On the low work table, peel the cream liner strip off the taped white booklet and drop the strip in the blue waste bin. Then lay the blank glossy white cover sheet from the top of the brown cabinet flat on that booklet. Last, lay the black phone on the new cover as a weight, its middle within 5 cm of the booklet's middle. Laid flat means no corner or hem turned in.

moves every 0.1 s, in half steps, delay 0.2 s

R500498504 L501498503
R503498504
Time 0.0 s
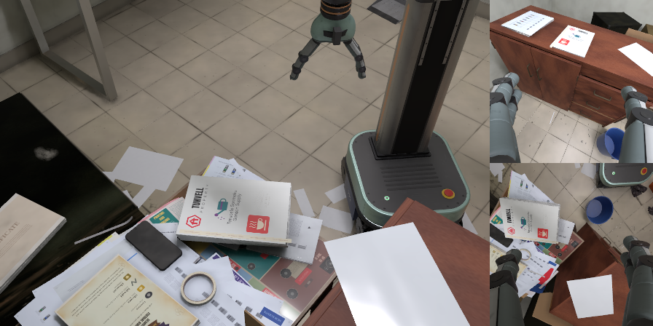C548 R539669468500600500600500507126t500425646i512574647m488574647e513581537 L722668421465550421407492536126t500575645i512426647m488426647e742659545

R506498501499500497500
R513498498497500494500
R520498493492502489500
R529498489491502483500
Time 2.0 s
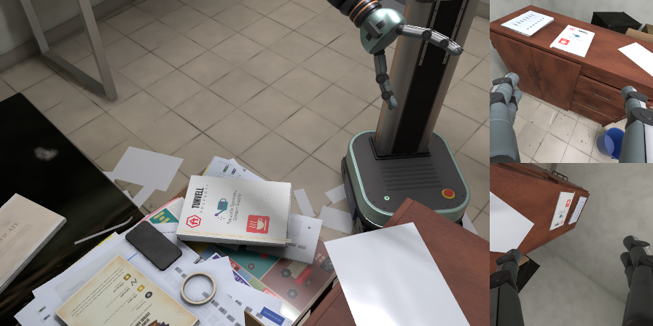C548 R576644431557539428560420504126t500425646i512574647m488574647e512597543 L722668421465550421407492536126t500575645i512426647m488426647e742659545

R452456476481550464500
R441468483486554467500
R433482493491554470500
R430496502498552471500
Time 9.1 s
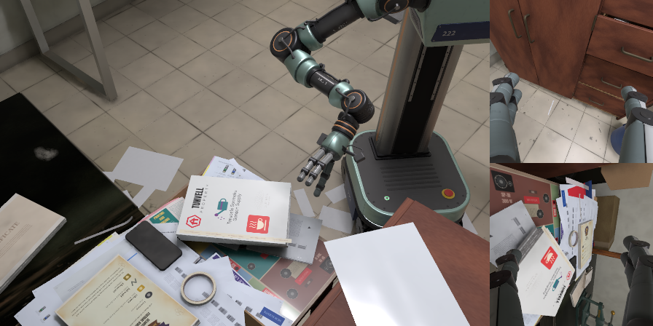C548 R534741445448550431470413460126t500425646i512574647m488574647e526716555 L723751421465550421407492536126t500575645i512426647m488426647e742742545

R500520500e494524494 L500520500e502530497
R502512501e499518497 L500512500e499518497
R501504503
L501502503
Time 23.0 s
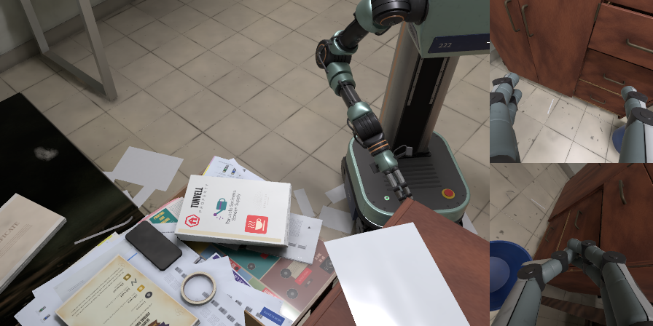C548 R606784465542550424477425438000t500498646i512503647m488505648e564745587 L723759421465550421407492536126t500575645i512426647m488426647e742750545

hold
R500498500
hold
hold
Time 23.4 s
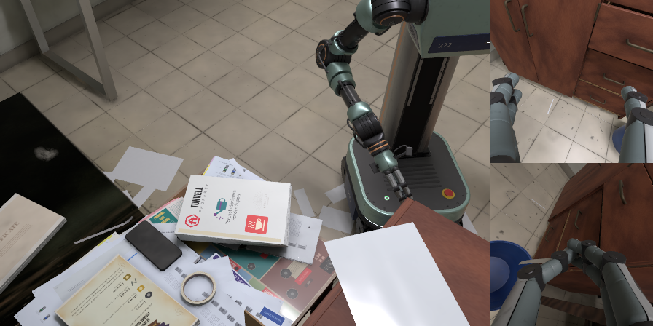C548 R606783465542550424477425438000t500498646i512503647m488505648e564745587 L723759421465550421407492536126t500575645i512426647m488426647e742750545

hold
hold
hold
hold
hold
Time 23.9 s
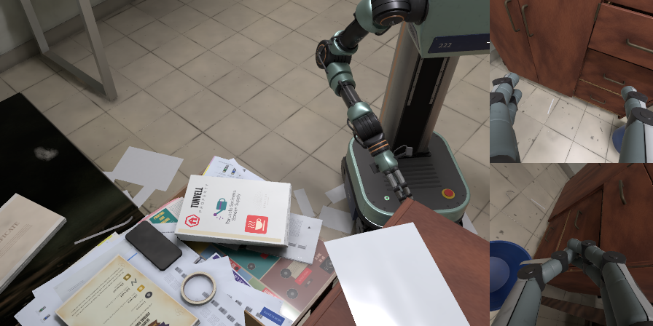C548 R606783465542550424477425438000t500498646i512503647m488505648e564746587 L723759421465550421407492536126t500575645i512426647m488426647e742750545

R503516504507498504500
R503538506514498508500
R503560506517498510500
R502578508516498509500
R500590512510500506500
R498592515
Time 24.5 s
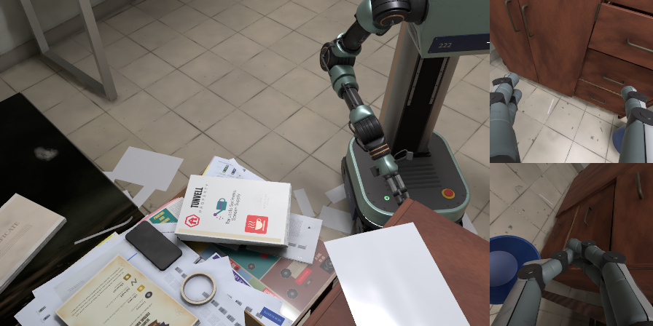C548 R606791466540557429481429432000t500498646i512503647m488505648e568748585 L723759421465550421407492536126t500575645i512426647m488426647e742750545

R498596515
R497598514
R495598513
R495596513
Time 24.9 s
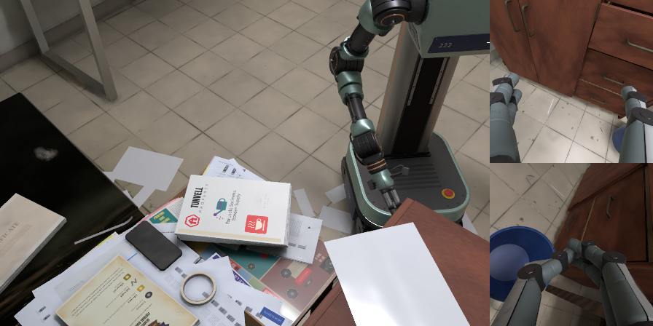C548 R606811469539562431483432429000t500498646i512503647m488505648e576750584 L723759421465550421407492536126t500575645i512426647m488426647e742750545

R497596514
R497596514
R497596514i500495497
R494592519t500509496i500494497m500491496
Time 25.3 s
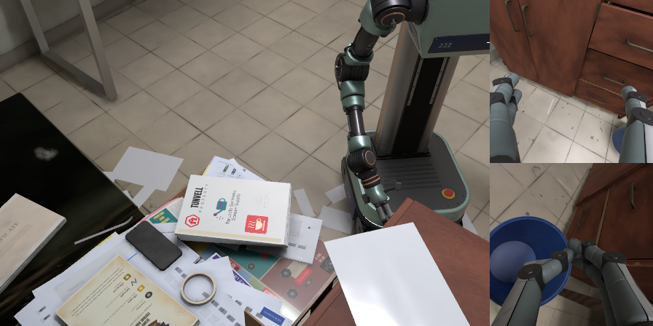C548 R605832471539561431482432429000t500498646i512503647m488505648e579753578 L723759421465550421407492536126t500575645i512426647m488426647e742750545

R490580531t500507497m500492497
R485564544i500495498m500493497
R481546556
R477534563
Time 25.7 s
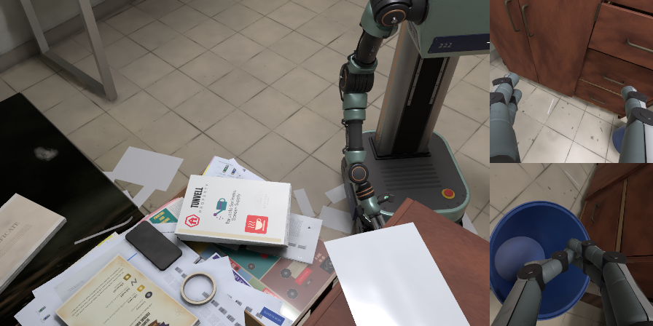C548 R604852475539561431482432429000t500498646i512503647m488505648e582756569 L723759421465550421407492536126t500575645i512426647m488426647e742750545

R477528565
R477526565
R482522554
R486516538t500506497i500495498
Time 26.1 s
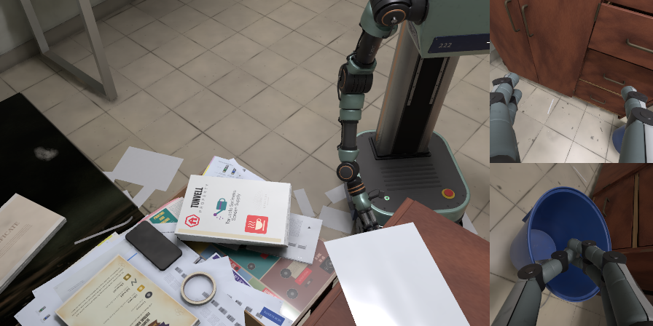C548 R600859486539562431483432429000t500498646i512503647m488505648e581756569 L723759421465550421407492536126t500575645i512426647m488426647e742750545

R494508519t500500499i500500499m500498498
R498502508t500489500i500510500m500508499
Rt500481500i500516500m500515499
Rt500480500i500516500m500516499
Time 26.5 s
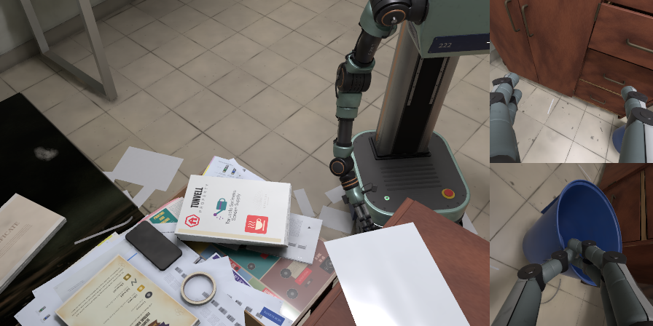C548 R597864496539562431483432429000t500498646i512503647m488505648e580756570 L723759421465550421407492536126t500575645i512426647m488426647e742750545

Rt500487500m500511500
Rt500495500i500505500m500505500
hold
R499496502
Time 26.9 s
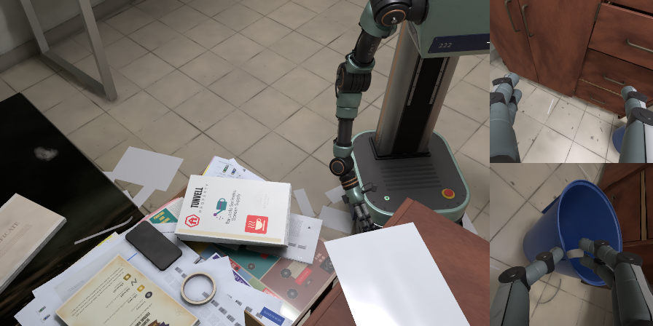C548 R597864497539562431483432429022t500479645i512518646m488519646e580756570 L723759421465550421407492536126t500575645i512426647m488426647e742750545

R497482510
R494466519
R493456528
R494454527
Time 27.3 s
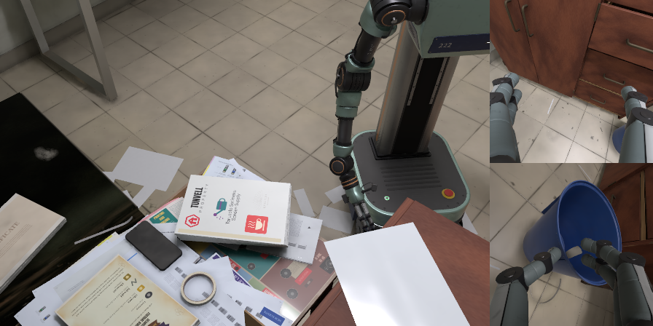C548 R597863497539562431483432429025t500478646i512520646m488521647e579755572 L723759421465550421407492536126t500575645i512426647m488426647e742750545

R494458524
R495466518
R499480511
hold
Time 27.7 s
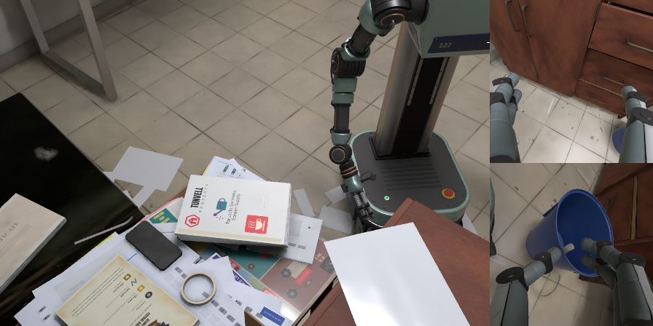C548 R595855502539562432483432429025t500478646i512520646m488521647e576750585 L723759421465550421407492536126t500575645i512426647m488426647e742750545

hold
hold
hold
hold
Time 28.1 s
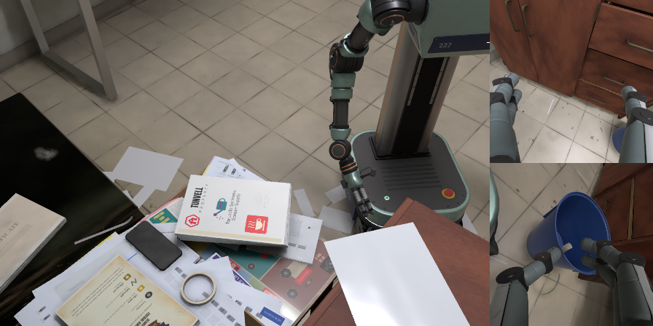C548 R595851504539562432483432429025t500478646i512520646m488521647e575749587 L723759421465550421407492536126t500575645i512426647m488426647e742750544

R498500499
hold
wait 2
R500474500t500499500i500502500m500501500
R500446500
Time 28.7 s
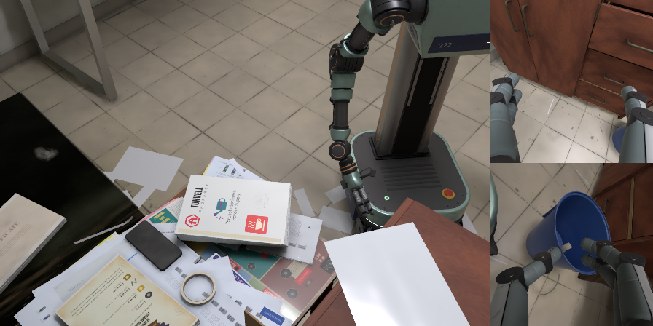C548 R595851504539562431483432429025t500478646i512520646m488521647e575749587 L723759421465550421407492536126t500575645i512426647m488426647e742750544

R496420495
R490406485497498498500m500501500
R478404458490492497500
R464412432486486497500
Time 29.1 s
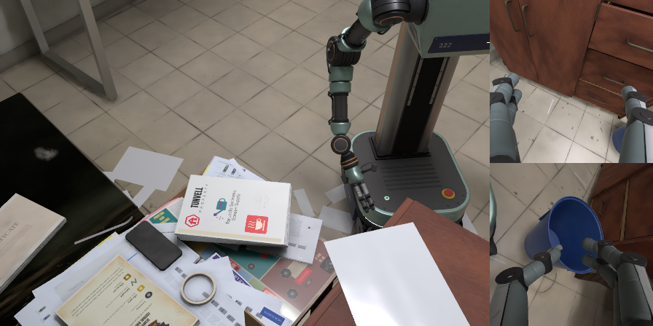C548 R595842503539562432483432429027t500477646i512522646m488521647e572744594 L723759421465550421407492536126t500575645i512426647m488426647e742750544

R455416416485484498500
R453418412485484498500
R453418412485486498500
R455418413484486500500
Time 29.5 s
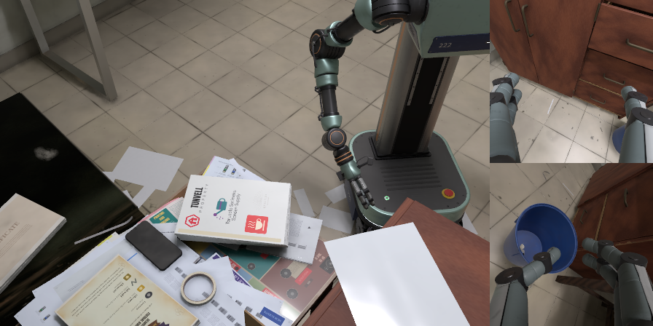C548 R588823491545556431488427433028t500477646i512522646m488522647e557739592 L723759421465550421407492536126t500575645i512426647m488426647e742750544

R455418413486486501500
R453418412487486502500
R454416415489488503500
R454414415489488503500
